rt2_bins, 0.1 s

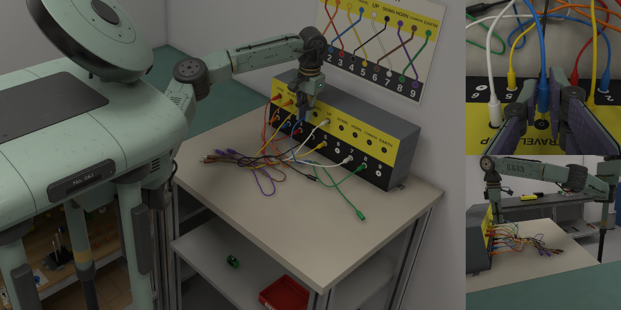R 850 34 152, 4 -1 -100, 0 100 -1, 11. Base. Camera -312 -833 997, 57 58 -58, 73 -68 3

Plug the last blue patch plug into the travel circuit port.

0 128 128 128 128 128 128 255 128 128 128
